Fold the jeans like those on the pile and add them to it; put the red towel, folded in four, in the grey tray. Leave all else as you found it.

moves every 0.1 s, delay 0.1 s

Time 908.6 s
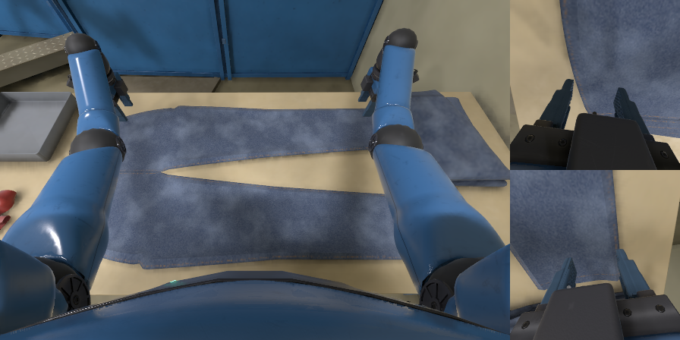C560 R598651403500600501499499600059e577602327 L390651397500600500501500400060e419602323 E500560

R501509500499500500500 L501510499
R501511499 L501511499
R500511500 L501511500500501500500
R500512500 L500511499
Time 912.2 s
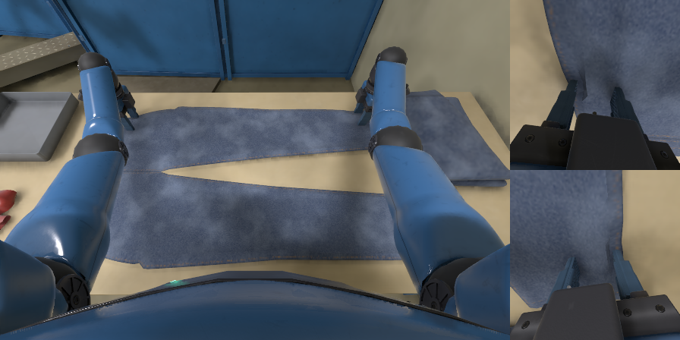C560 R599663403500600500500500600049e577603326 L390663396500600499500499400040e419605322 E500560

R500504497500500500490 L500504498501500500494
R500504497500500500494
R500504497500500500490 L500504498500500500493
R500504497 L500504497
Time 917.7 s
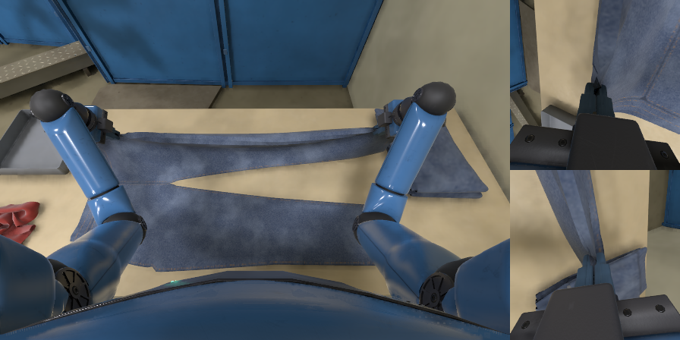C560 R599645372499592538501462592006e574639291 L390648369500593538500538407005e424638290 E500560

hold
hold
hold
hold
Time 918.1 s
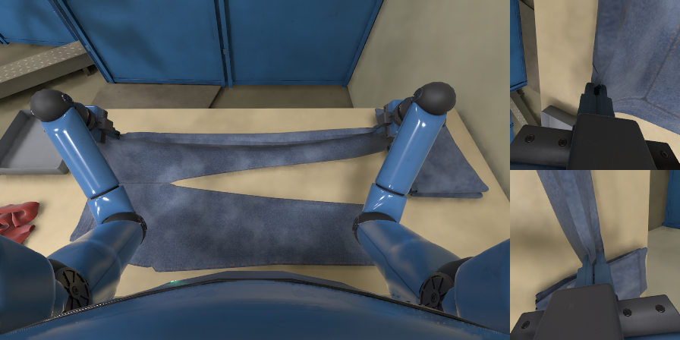C560 R599645372500592538501462592006e574638291 L390648369500593538500538407005e424637289 E500560

hold
hold
hold
hold
hold
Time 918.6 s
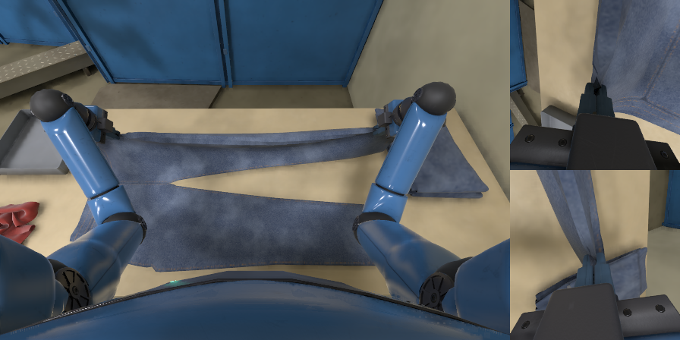C560 R599645372500592538501462592006e574638291 L390648369500593538500538407005e424637289 E500560

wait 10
B493500500
B480500500
B465500500
B453500500
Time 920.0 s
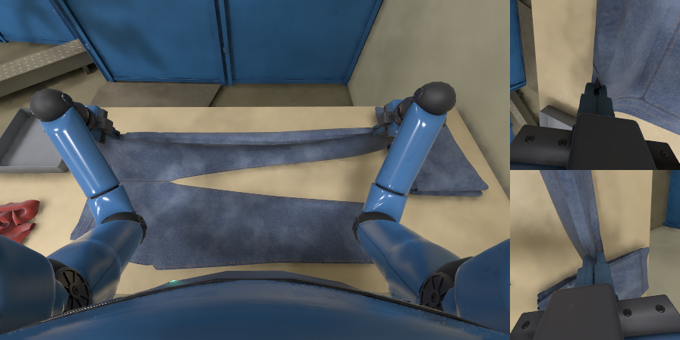C560 R599646371500593538501462593006e574638289 L390649368500593537500537407005e424637287 E500560

B445500500
B443500500
B446500500
B453500500
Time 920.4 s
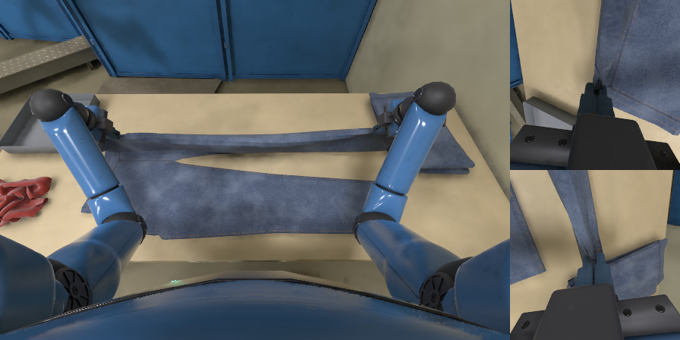C560 R599644373500592539501461592006e574639292 L390647370500592538500538408005e424638291 E500560

B464500500
B478500499
hold
hold
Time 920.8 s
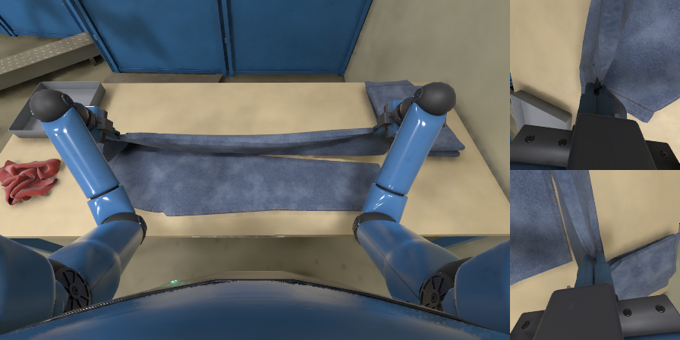C559 R599644373499592539501461592006e574639292 L390647370500592538500538408005e424638291 E500560

hold
hold
hold
hold
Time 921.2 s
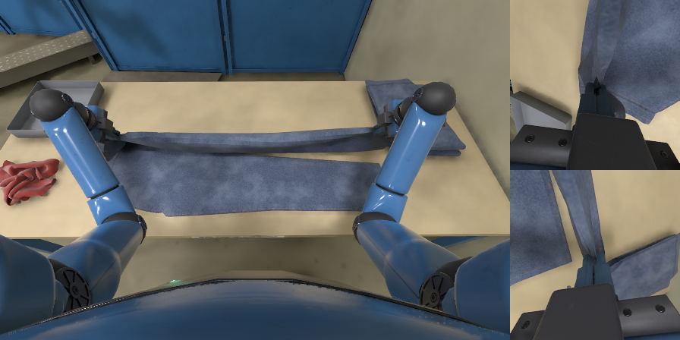C560 R599645372499592538501462592006e574638290 L390648369500593538500538407005e424637288 E500560

hold
hold
hold
R500500500 L500500500500500500500
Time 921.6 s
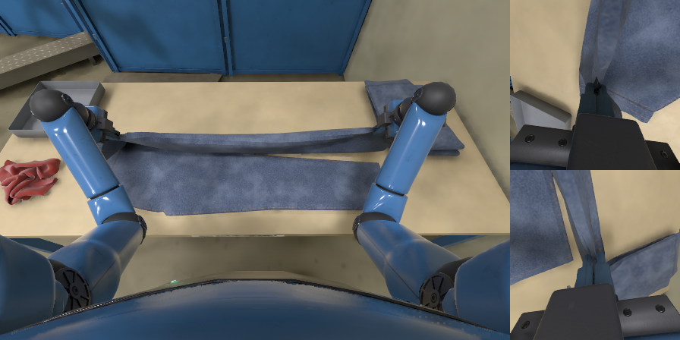C560 R599645372499592538501462592006e574638291 L390648369500593538500538407005e424637290 E500560

R500499499 L500499499
hold
hold
hold
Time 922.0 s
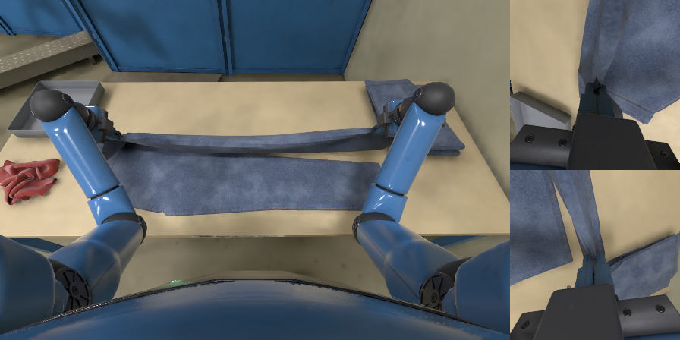C560 R599645372500592538501462592006e574639291 L391648369500593538500538407005e424637290 E500560

hold
hold
hold
hold
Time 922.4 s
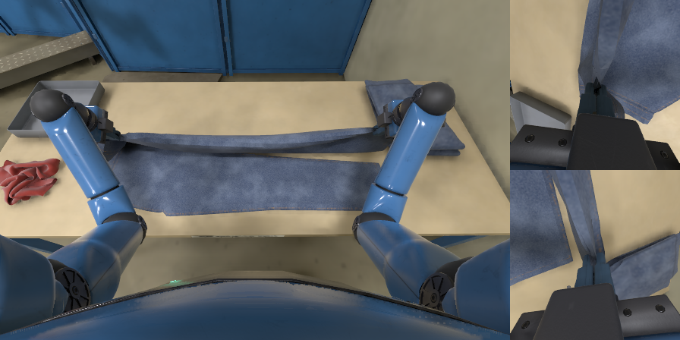C560 R599645372500592538501462592006e574639291 L391648369500593538500538407005e424637289 E500560

hold
hold
hold
hold
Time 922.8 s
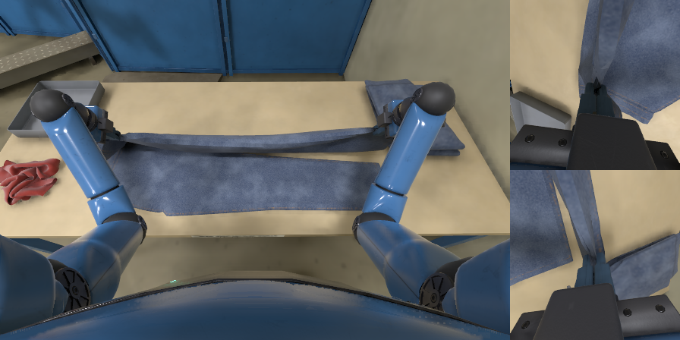C560 R599645372500592538501462592006e574639291 L391648369500593538500538407005e424637289 E500560

hold
hold
hold
hold
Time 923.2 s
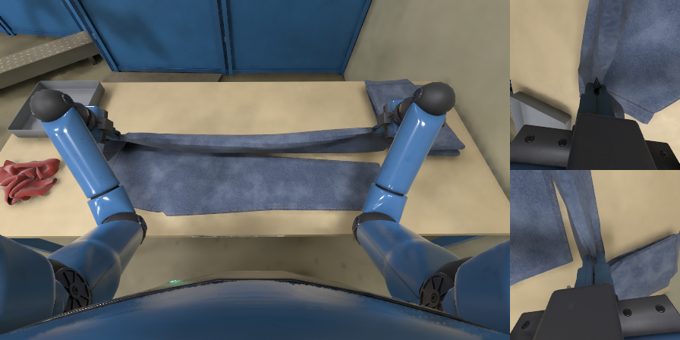C560 R599645372500592538501462592006e574639291 L391648369500593538500538407005e424637289 E500560

hold
hold
hold
hold
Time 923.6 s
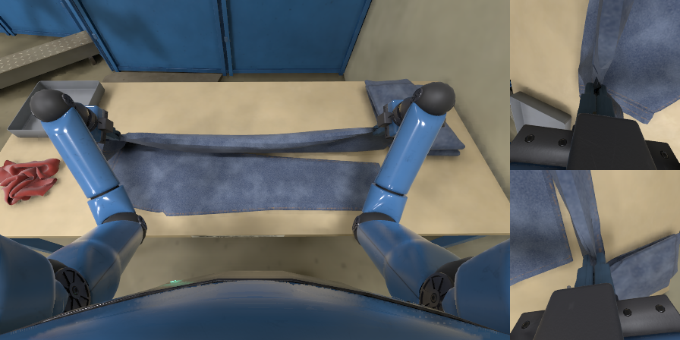C560 R599645372500592538501462592006e574639291 L391648369500593538500538407005e424637289 E500560

hold
hold
hold
hold
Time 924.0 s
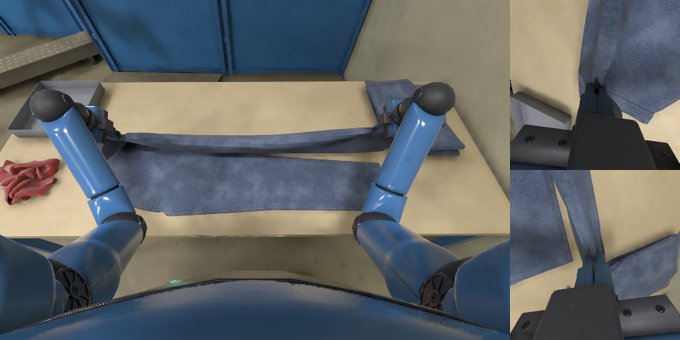C560 R599645372500592538501462592006e574639291 L391648369500593538500538407005e424637289 E500560

hold
hold
hold
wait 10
R501502496501500500500 L499499496502500501500
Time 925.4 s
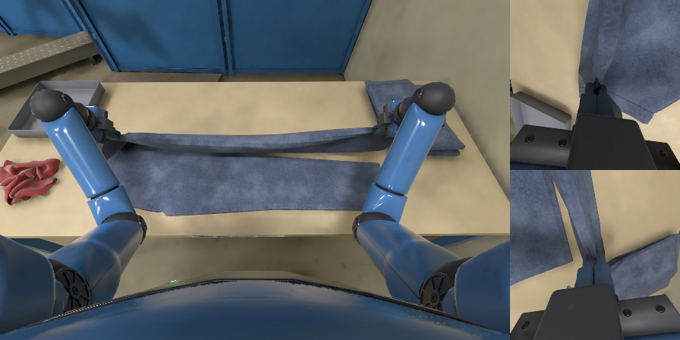C560 R599645372500592538501462592006e574639291 L391648369500593538500538407005e424637289 E500560

R501505493502500500500 L499499492503500501500
R501507489503500500500 L498500487505500500500
R501509486504500499500 L498500485507500500500
R500511484505500499500 L498502483508499500500
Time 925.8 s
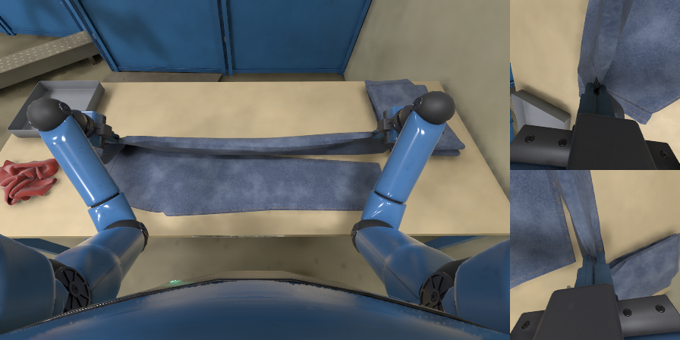C560 R599648369499591541500459591006e573641287 L390649366500590543500543410005e425640285 E500560

R501512483506500500500 L498504482508499500500
R501513482505500500500 L498505482507500501500
R501513481504500499500 L499506483506500501500
R501513481504500499500 L499508484506500501500
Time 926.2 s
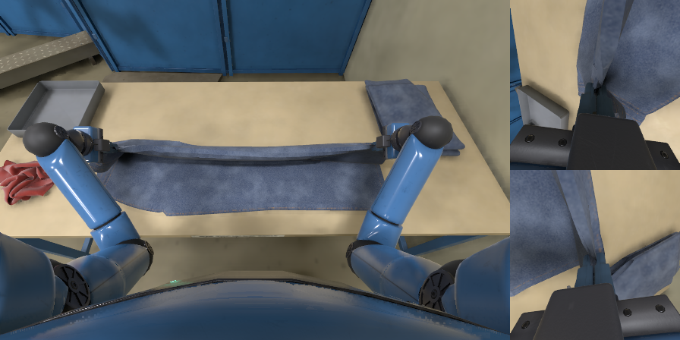C560 R599654361500588548500452588006e569647273 L390651357500585553500553415005e430646273 E500560

R501512480504500500500 L499511484506500500500
R501512480504500500500 L499513484505500500500
R501512480504500500500 L499514485505499501500
R501512481503500500500 L499514486506499501500
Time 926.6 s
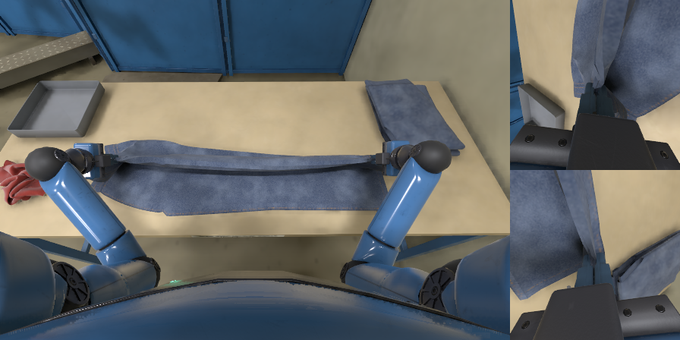C560 R599659353499585552500448585006e565649264 L390656352501581558500558419005e434648266 E500560

R501513482503500499500 L499515486506500501500
R501514483504500499500 L499516487505500500500
R500514483 L498516488505500500500
R501515484503501500500 L498517488505499501500
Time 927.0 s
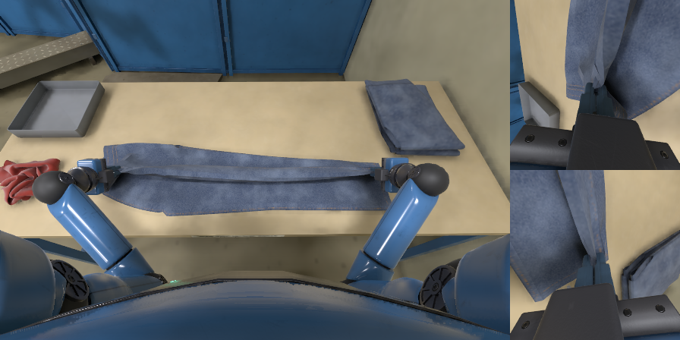C560 R599665346499583556499444583006e560651254 L390664346501576564500564424005e440650257 E500560

R501516485503501500500 L499518489505499501500
R501515486502500500500 L499518491505500501500
R501514489502500499500 L499516492504500501500
R501512491 L499513494503500500500
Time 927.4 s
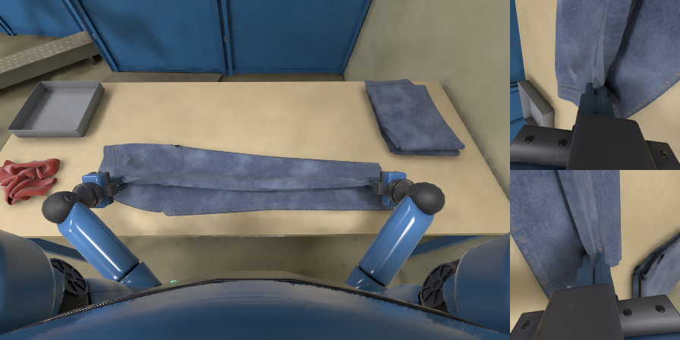C560 R599672340499581559500441581006e554651246 L390672342500572570500570428005e447651250 E500560

R500508493501500500500 L499511496502499500500
R500504496 L499506498
hold
hold
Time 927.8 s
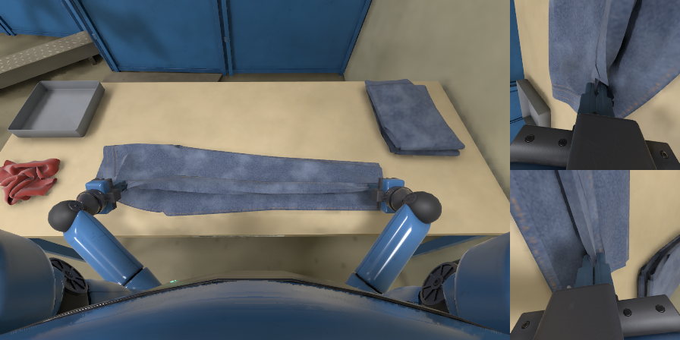C560 R599675337499580560500440580006e551651242 L390675341500570571501571430005e449651247 E500560

R501499500
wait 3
R501500500
R501503500499500500500 L500501499498500500500
R501505500498500500500 L500504498495500500500
R501505500497501499500 L499505499493500501500
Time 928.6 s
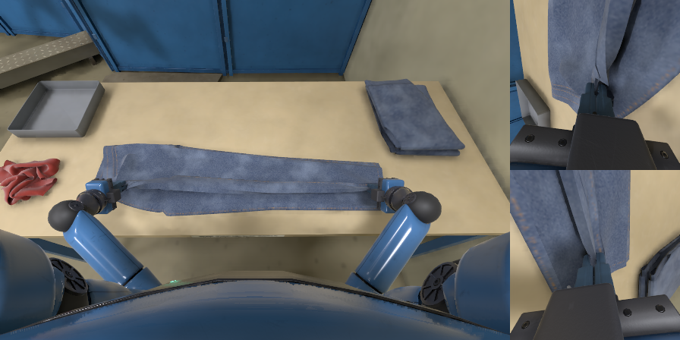C560 R599676337499580560500440580006e551651243 L390676340500571571501571429005e449651248 E500560

R501505500497501499500 L499504499493500501500
R501504500497500500500 L499503499494500500500
R501503500497500500500 L500503498494500500500
R501502500497500500500 L500502498493500500500
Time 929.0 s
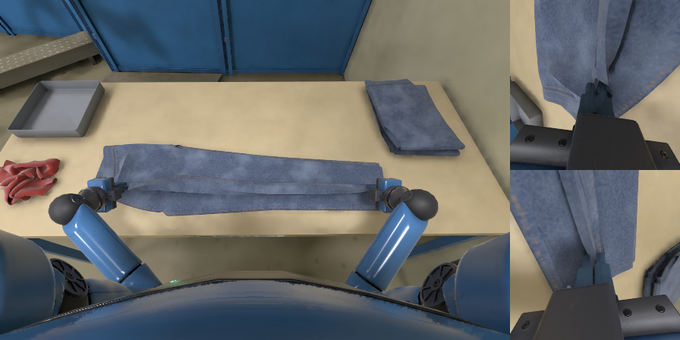C560 R599679337500583555500445583006e553651244 L390678340500578563500563422005e447651250 E500560

R501501500497500500506 L499501498493500500514
R501501500496500500500 L500501498493500500507
R501500499495500499518 L500501498493500500519
R500499499495500499500 L500500499493500500500
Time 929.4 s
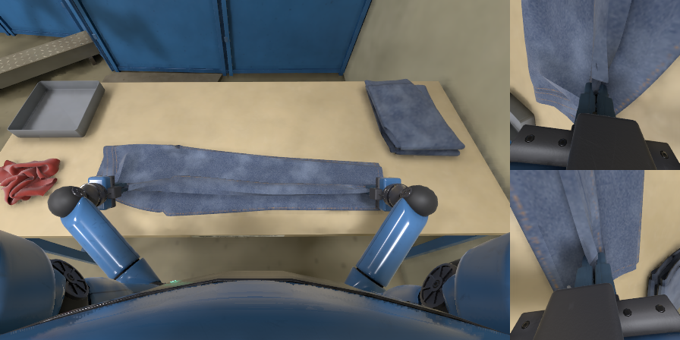C560 R600679337500586552500448586012e554651245 L390679339500583555500555417014e445651252 E500560

R500499500495500500511 L500500499493500500517
R500499500495500501500 L500500499493500500500
R500499499495500500512 L500499500494500500516
R500498499495500500500 L500498500494500500500
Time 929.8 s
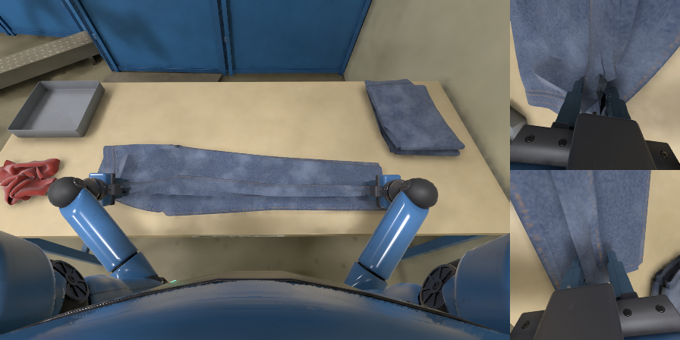C560 R600679337500589545500455589035e556651249 L390679339499589547500547411036e442651255 E500560

R499497499495500500500 L500498499494500500500
hold
hold
L500499500499500500500
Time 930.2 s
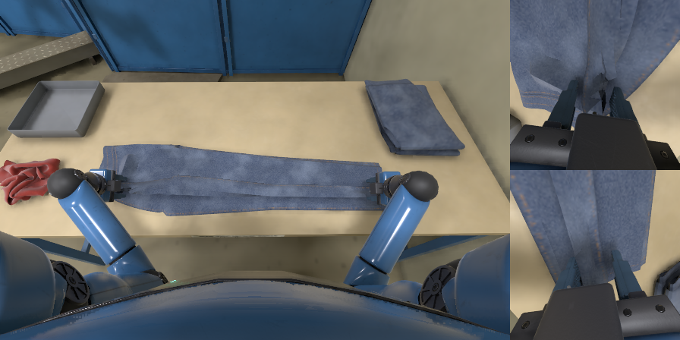C560 R599678337500592539499461592047e558651251 L390678338499592540500540408047e440650258 E500560

hold
L500500500
hold
hold
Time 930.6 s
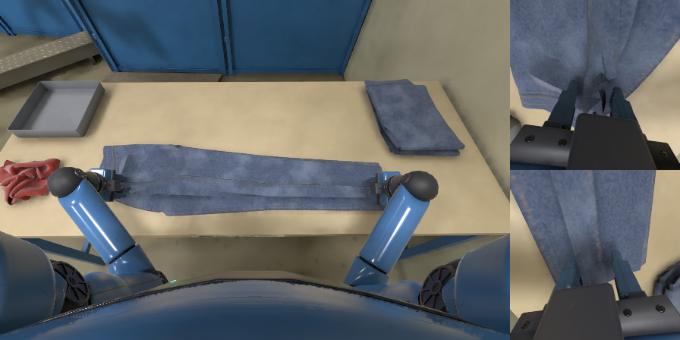C560 R599678337500592539499461592047e558651251 L390678339499592539500539408047e440650259 E500560

R500497500 L500497500
R500492500e500492501 L500492500e500492500
R500484500e500483500 L500484500e500483499
R500477500e500478500 L500477500e500478500
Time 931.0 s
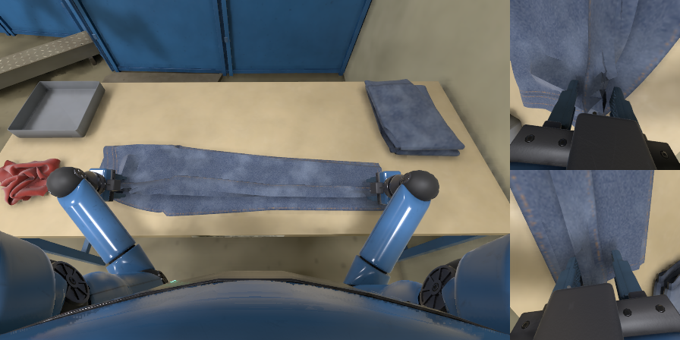C560 R599678337500592539499461592047e558651251 L390678339499592539500539408047e440650259 E500560

R500474499e501478502 L500473499e499478501
R500475500e501479502 L500475500e499479501
R500478500e501480501 L500478500e500480500
R500480500e500480500 L500480500e500480500
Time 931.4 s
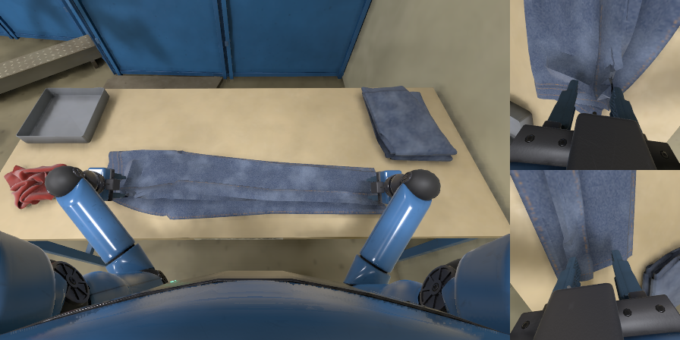C560 R599676337500592539499461592047e558651252 L390676339499592539500539408047e439650259 E500560

R500480500e500480500 L500480500e500480500
R500481500e500480500 L500481500e500480499
R500486500e499480498 L500486500e501480498
Re499488498 Le502488498
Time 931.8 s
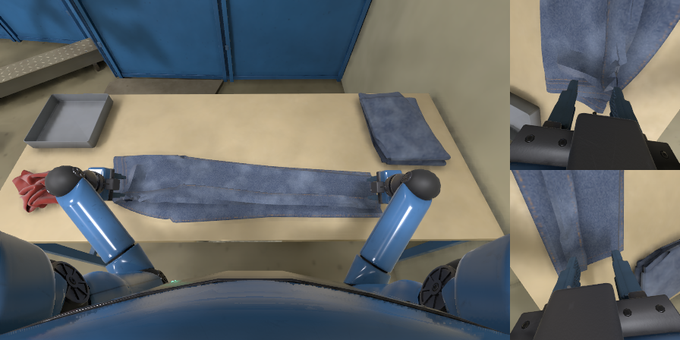C560 R599676337500592539499461592047e558651252 L390676339499592539500539408047e439650259 E500560

hold
hold
hold
hold
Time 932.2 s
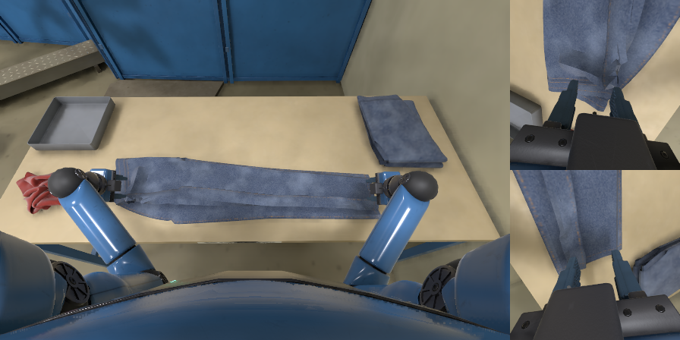C560 R599678337500592539499461592047e558651251 L390678339499592539500539408047e440650258 E500560

R497501501498500500497 L506501503499500500496
R494503503496500500491 L513503506497500500490
R491506506494501500500 L519505509494500500500
R488507508493501500484 L523507512492500500482
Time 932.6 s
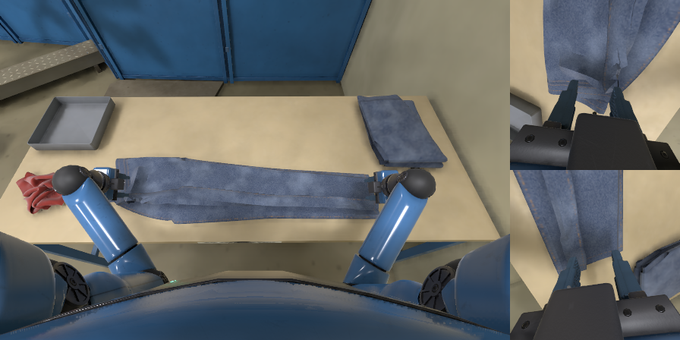C560 R598679338500593536500464593039e559651253 L394679341499593536500536407047e440650260 E500560

R486508509492500500500 L527509514491500499500
R484509509491500500492 L530509515491500499484
R484509509490500500500 L531509515491500500500
R484509508490500500492 L531509515491500500493
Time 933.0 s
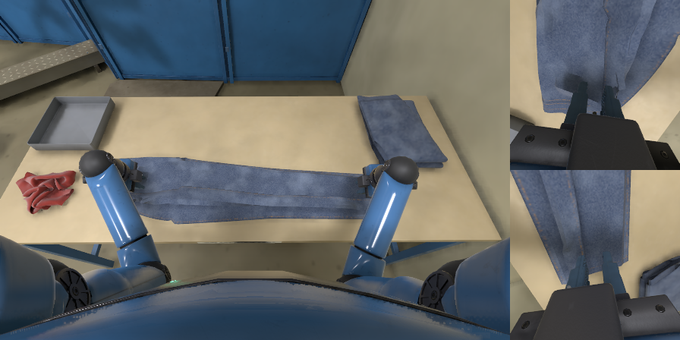C560 R591683342501597523500477597022e561650259 L406683347500597523500523403022e440649265 E500560

R484509509490500501500 L531509515491500499500
R484509509491500501495 L531509515491500499495
R485508508492500500500 L529508514491500500500
R487507507492500500500 L525507513492500500500
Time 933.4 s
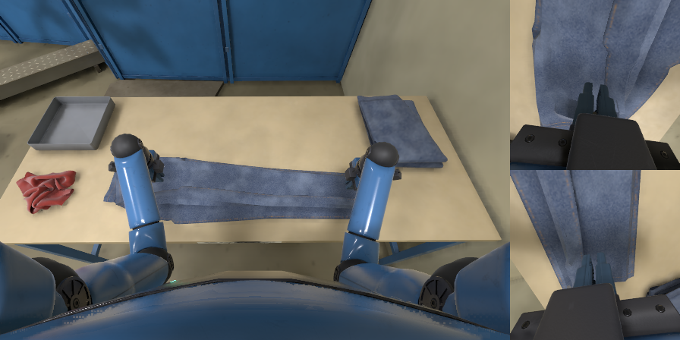C560 R585687345500599510500490599008e562649266 L418687353500599511501511401009e441648272 E500560

R490505506494500500500 L520505510494500500500
R492503504496500500500 L515503507496500499500
R495501502498499500500 L508501503498500499500
R499500500499500501503 L502500501499500500503
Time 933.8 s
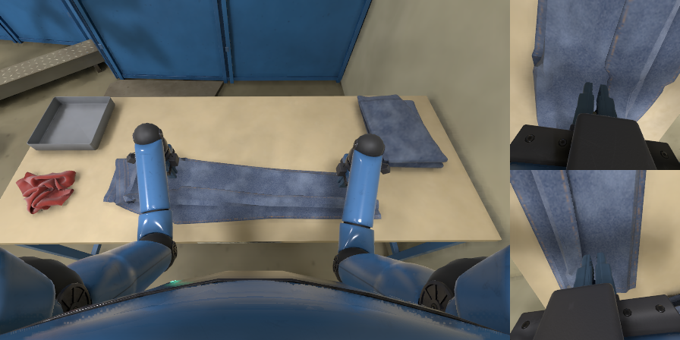C560 R580690348501600501500499600008e562648271 L427690357500600501501501400009e442645279 E500560

R500499499500500501503 L500500500500500500503
R500499500500500500503 L500500499500500500503
R500500500500500500503 L500500499500500500495
R500500500500500500503
